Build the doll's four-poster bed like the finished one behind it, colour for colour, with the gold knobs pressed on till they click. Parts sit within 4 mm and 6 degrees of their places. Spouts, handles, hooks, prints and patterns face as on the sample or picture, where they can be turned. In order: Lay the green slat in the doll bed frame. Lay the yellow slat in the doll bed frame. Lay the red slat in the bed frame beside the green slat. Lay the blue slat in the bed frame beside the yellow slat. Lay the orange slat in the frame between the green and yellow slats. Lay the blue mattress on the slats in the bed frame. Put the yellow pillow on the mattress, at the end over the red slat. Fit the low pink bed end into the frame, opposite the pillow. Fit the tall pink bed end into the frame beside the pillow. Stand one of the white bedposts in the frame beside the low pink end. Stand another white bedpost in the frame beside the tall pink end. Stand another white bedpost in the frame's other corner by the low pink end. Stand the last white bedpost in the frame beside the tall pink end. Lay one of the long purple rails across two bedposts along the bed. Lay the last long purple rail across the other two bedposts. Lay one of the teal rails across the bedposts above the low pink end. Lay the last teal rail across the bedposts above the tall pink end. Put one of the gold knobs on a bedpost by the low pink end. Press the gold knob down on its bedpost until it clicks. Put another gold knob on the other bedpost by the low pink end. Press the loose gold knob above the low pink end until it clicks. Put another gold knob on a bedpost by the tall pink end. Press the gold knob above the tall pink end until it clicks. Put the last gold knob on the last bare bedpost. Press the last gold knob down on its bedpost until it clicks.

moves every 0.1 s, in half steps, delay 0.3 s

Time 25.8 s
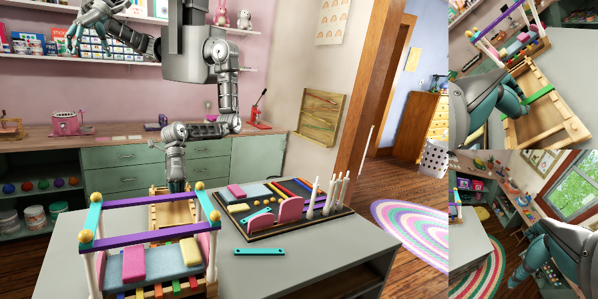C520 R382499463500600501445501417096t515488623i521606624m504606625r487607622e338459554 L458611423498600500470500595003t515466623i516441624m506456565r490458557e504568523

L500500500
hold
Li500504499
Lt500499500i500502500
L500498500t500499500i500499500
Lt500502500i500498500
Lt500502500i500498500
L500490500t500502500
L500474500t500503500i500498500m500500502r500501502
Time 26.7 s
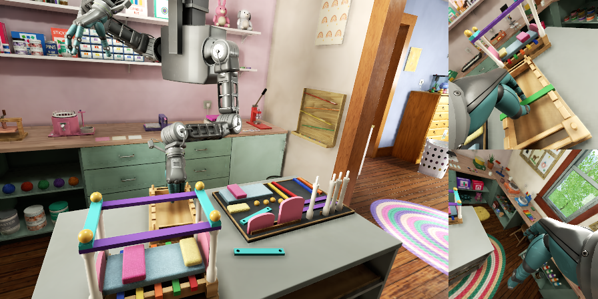C520 R382499463500600501445501417096t515488623i521606624m504606625r487607622e338459554 L458611423498600500470500595004t515467624i516440625m506456565r490458557e504568523

L507464504500504500500t500501500m500502504r500501505
L522464509500508500500t500501501i499498501m500502504r500501506
L543470518500516500500t500501501m500502504r500501505
L563476527500524500500m500500502r500501504
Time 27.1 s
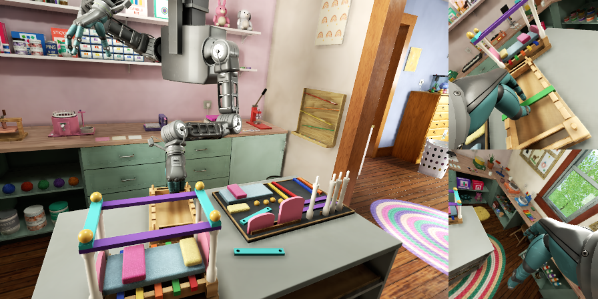C520 R382499463500600501445501417096t515488623i521606624m504606625r487607622e338459554 L458609423498600499470500595007t515469623i516438625m506456565r490458558e504568523

L578484535500532500500m500500502
L585490539500536500500m500500502
L587492539500536500500m500500502
L587494539500536500500
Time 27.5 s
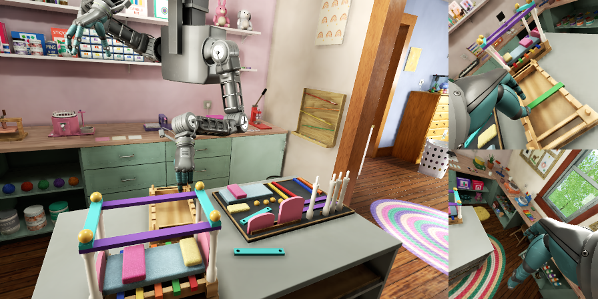C520 R382499463500600501445501417096t515488623i521606624m504606625r487607622e338459554 L467602427498600499481500598009t515471624i515435626m507458570r490460565e514567527

L587496539500536500500m500499501
L589498540500536500500m500499501
L587500539502536500500
L587502539502534500500m500499501
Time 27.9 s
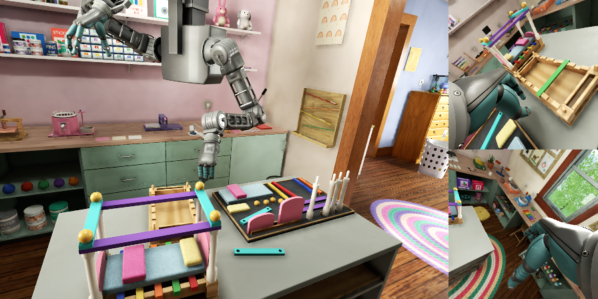C520 R382499463500600501445501417096t515488623i521606624m504606625r487607622e338459554 L485600436498600499509501600009t515471624i515435626m507458572r490460566e537558538

L587504539500534500500m499499501
L587506541500536500500m499499501e545432537
L587508539502536500500e514468544
L588510537502536500500e491500547
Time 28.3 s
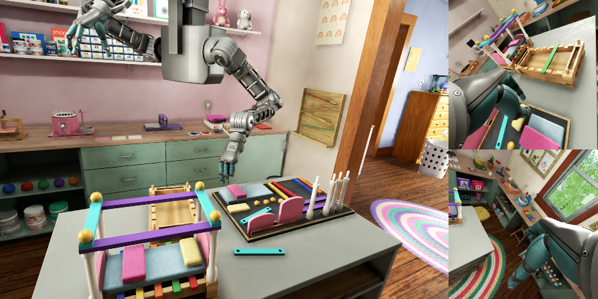C520 R382499463500600501445501417096t515488623i521606624m504606625r487607622e338459554 L505600444499600500535501594009t515471624i515436626m507457573r490460566e556541547

L588510537500536500500e475520544
L587512539500538500500e467534533
L587516539500538500500e467536519
L587516539500538500500e487518503
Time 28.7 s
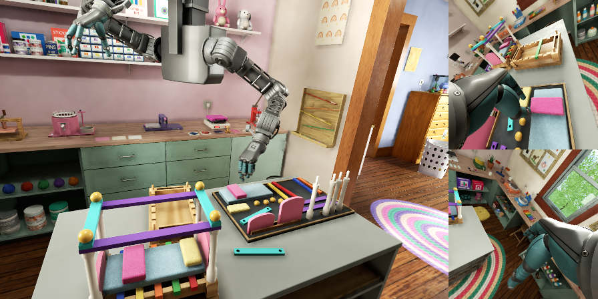C520 R382499463500600501445501417096t515488623i521606624m504606625r487607622e338459554 L524601453499600500558500581010t515471624i515436626m506457574r490460566e561533556

L586520537500536500500
L582524534500534498500
L569528531500528498500
L550532522500522500500
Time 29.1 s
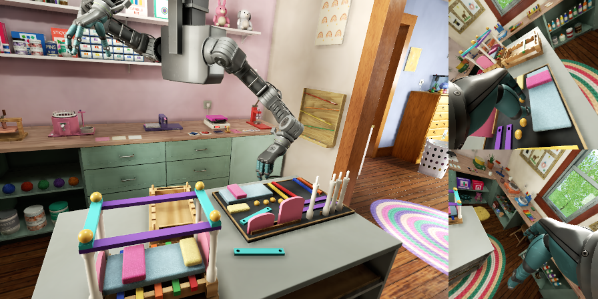C520 R382499463500600501445501417096t515488623i521606624m504606625r487607622e338459554 L544604462499600500578501562010t515471624i515436626m506457574r490460566e555539561

L530534513500514500500
L511530505
L500520500
hold
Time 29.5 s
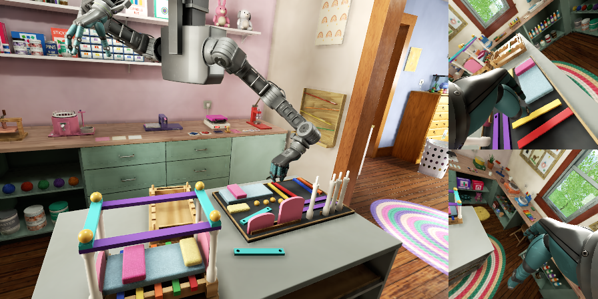C520 R382499463500600501445501417096t515488623i521606624m504606625r487607622e338459554 L559610468499600500590501544010t515471624i515436626m506457574r490460566e557537557

L500502500
hold
hold
hold
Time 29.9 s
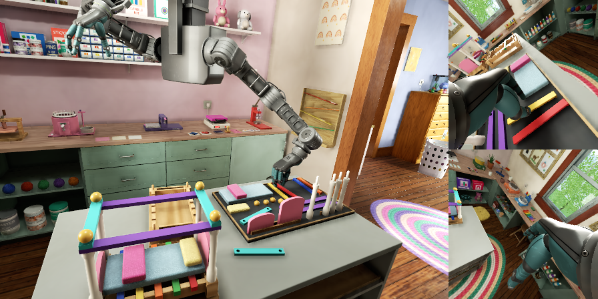C520 R382499463500600501445501417096t515488623i521606624m504606625r487607622e338459554 L560615469499600500591501542010t515471624i515436626m506457574r490460566e557539555

L502508499500498498500
L504516499
L504518499499498498500
L502518499
L500520498
L500518498
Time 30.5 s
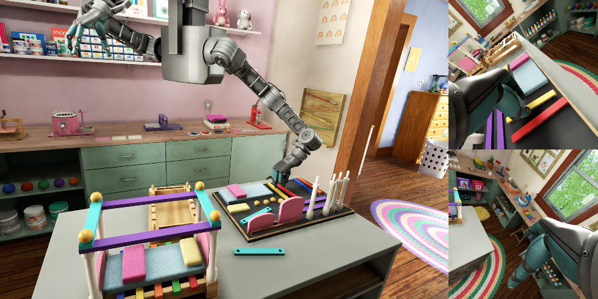C520 R382499463500600501445501417096t515488623i521606624m504606625r487607622e338459554 L561617469500600500590500543010t515471624i515436626m506457574r490460566e557539554

L500518500
L500516500
L500510500
hold
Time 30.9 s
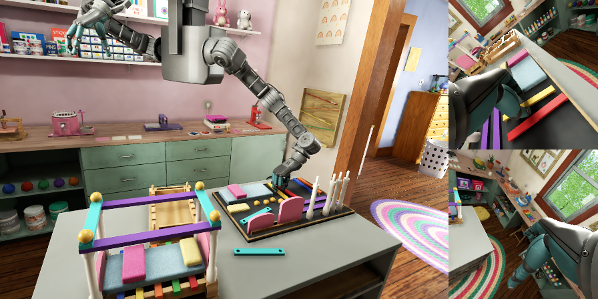C520 R382499463500600501445501417096t515488623i521606624m504606625r487607622e338459554 L561621468501600500590499543010t515471624i515436626m506457574r490460566e556541553

Li500499500
hold
Lt500495500i500505500
Li500505500
Lt500495500i500506500
Lt500495500i501506500
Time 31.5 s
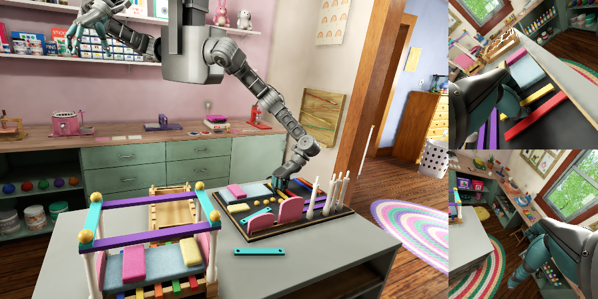C520 R382499463500600501445501417096t515488623i521606624m504606625r487607622e338459554 L561623468501600500590499543010t515471624i515435625m506457574r490460566e555542553

Lt500497500
Lt500496499i501506498
Lt500493497i501509496m501500497r500500497
Lt501493497i501508497
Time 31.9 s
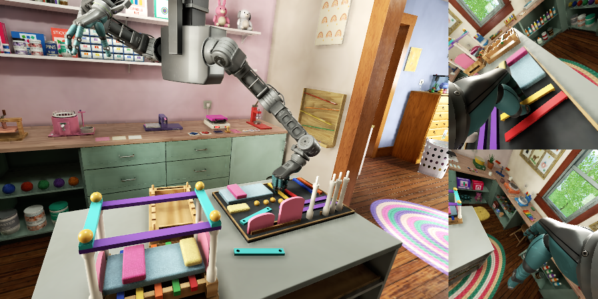C520 R382499463500600501445501417096t515488623i521606624m504606625r487607622e338459554 L561623468501600500590500543003t515466625i515439626m506457574r490460566e555541553

Lt501490497i501509497m500500497r500500497
Li501509498m500500497r500500497
Lm500500497r500500497
L500498500
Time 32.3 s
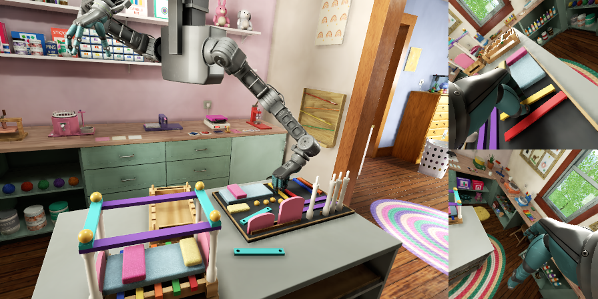C520 R382499463500600501445501417096t515488623i521606624m504606625r487607622e338459554 L561623468501600500590499543002t515466624i516441625m507456572r490460564e555542553

L500484500m500500497r500499498
L496468499
L486460490500494500500
L471462483500488500500t501491498m500499498r500499498
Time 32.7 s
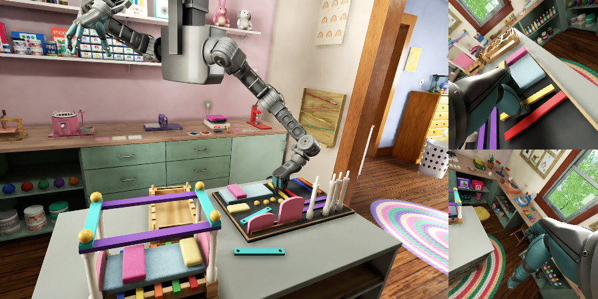C520 R382499463500600501445501417096t515488623i521606624m504606625r487607622e338459554 L561623468501600500590499543002t515466624i516441626m507456569r490460560e555541553

L450464470500480500500
L434466458500472500500
L422472449500468502500e493506503
L416476447500466502500e491510496
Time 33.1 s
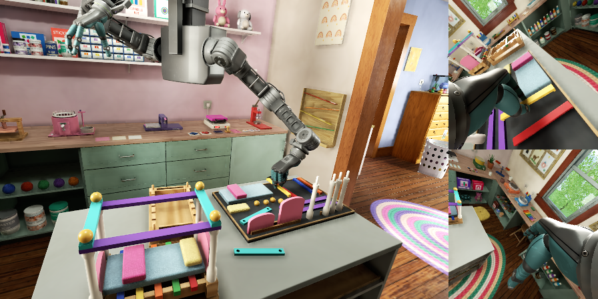C520 R382499463500600501445501417096t515488623i521606624m504606625r487607622e338459554 L558615466501600500588499547002t515465624i516441626m507456566r490459559e556540556

L414476445500464500500
L414478445500464500500
L416480447500464502500
L416482447500464502500
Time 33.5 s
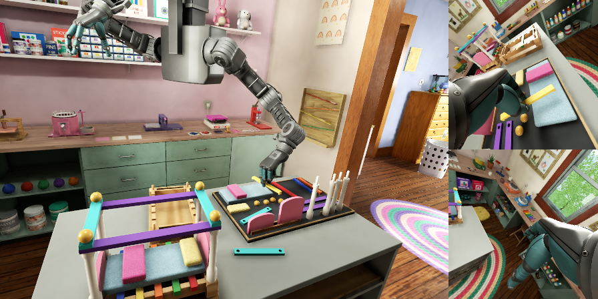C520 R382499463500600501445501417096t515488623i521606624m504606625r487607622e338459554 L542609456501600500575499566002t515465625i516441626m507455565r490458557e554541556

L414486447500464500500
L414486445500464500500e448552461
L416486445498462500500
L416490447500462500500
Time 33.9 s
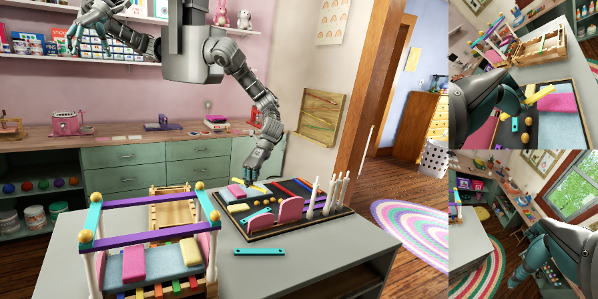C520 R383499463500600501445501417096t515488623i521606624m504606625r487607622e338459554 L523604444500600500555500584002t515465625i516441626m507455565r490458557e550547551

L416492445500464500500
L416494445498464500500
L416496447498464500500
L416498447500464500500
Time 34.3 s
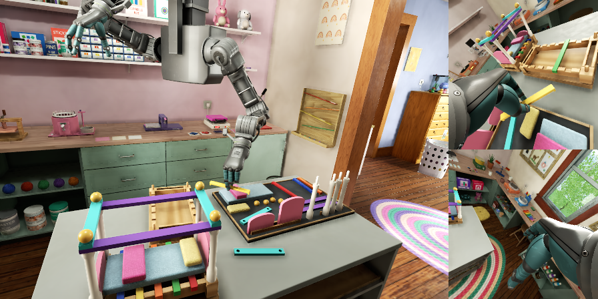C520 R382499463500600501445501417096t515488623i521606624m504606625r487607622e338459554 L504602432500600501530500595002t515465625i516441626m507455565r490458557e537558541

L416498445500466500500
L418500446500466498500
L421506451500466498500e424500439
L427510454498470500500e444492442
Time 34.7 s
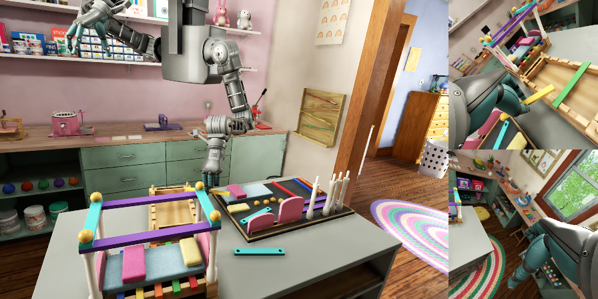C520 R382499463500600501445501417096t515488623i521606624m504606625r487607622e338459554 L486601420499600501503499600002t515465625i516441626m507455565r490458557e518566529

L445518464498476500500e455492455
L460526476500482500500e471492466
L478528489e488494483
L495522495
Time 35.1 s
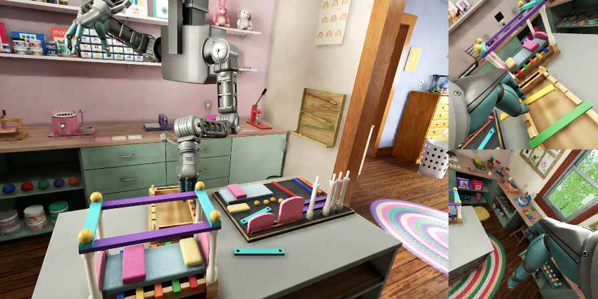C520 R382499463500600501445500417096t515488623i521606624m504606625r487607622e338459554 L468602409499600501479499598002t515465625i516441626m507455565r490458557e501567516

L500514500
hold
hold
hold
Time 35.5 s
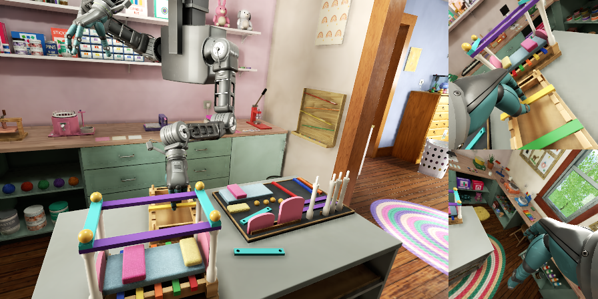C520 R382499463500600501445501417096t515488623i521606624m504606625r487607622e338459554 L463607406500600501471499596002t515465625i516441626m507455565r490458557e497565511

hold
L502504500500498500500
L504506501500494500500
L504508501
L500508498
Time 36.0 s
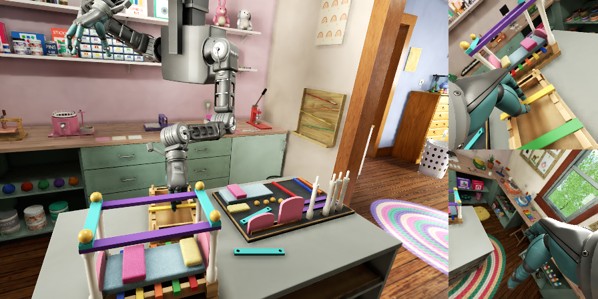C520 R382499463500600501445501417096t515488623i521606624m504606625r487607622e338459554 L463608406499600501471499596002t515465625i516441626m507455565r490458557e497566511

L500508498
L500508500
L500508500
L500508500
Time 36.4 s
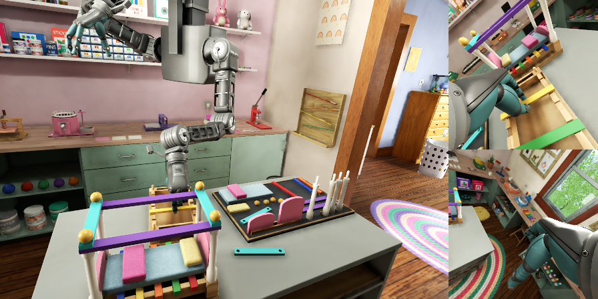C520 R382499463500600501445501417096t515488623i521606624m504606625r487607622e338459554 L463610406499600501468499595002t515465625i516441626m507455565r490458557e497566511

L500506500
L500504500
hold
hold
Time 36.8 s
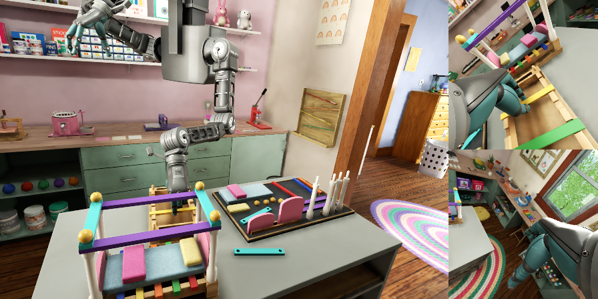C520 R382499463500600501445501417096t515488623i521606624m504606625r487607622e338459554 L463611406499600501468499595002t515465625i516441626m507455565r490458557e497566512

Lt501495499i501504499
Lt500499500i500499500
L500500502t500502500i500498500
L500498502t500504500i499496500
L502482500t500507499i499493499m500500502r500501502
L504466501t500501500i500499500m500502503r500501504
L517462508498504500500t500504500i500495500m500501504r500501506
L532468522500512500500t500502500i500498500m500500502r500501505
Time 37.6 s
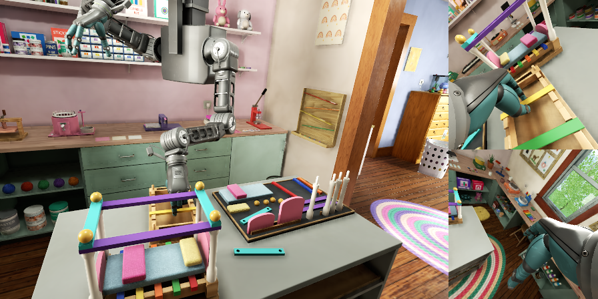C520 R382499463500600501445501417096t515488623i521606624m504606625r487607622e338459554 L463611406499600501468499595006t515468625i515439626m507455565r490458557e497566512

L553476537500520500500m500500502r500500504
L571482546500526500500m500500502
L584488555500530500500r500500502
L589492558500534500500m499500502
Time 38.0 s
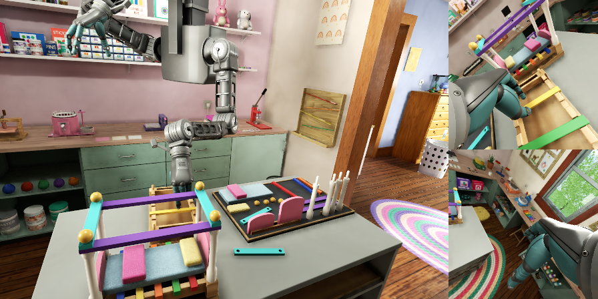C520 R382499463500600501445501417096t515488623i521606624m504606625r487607622e338459554 L467604408499600500472500596013t515472625i515434626m507456569r490460563e501566514

L591496558502534500500m499500502
L591496558502534500500m500500502
L591498558500534500500m500500502e600452565
L591500560500534500500m500500502
